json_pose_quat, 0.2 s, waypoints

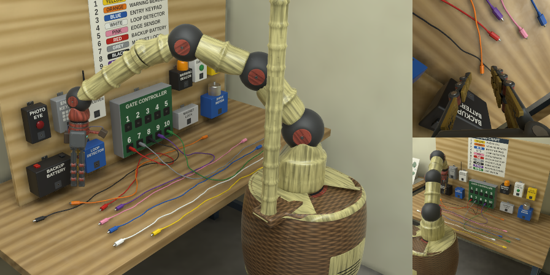R 570 511 862, -3 14 -99, -86 50 10, 44. Base. Camera -887 1087 1733, 71 -55 -43, -61 -79 0
{"arm": {"position": [0.570, 0.511, 0.862], "rotation": [0.020, -0.493, 0.867, 0.068], "gripper": 0.044}, "base": [0.000, 0.000, 0.000]}

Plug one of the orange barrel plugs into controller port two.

{"arm": {"position": [0.563, 0.521, 0.790], "rotation": [-0.013, -0.497, 0.867, 0.022], "gripper": 0.019}}
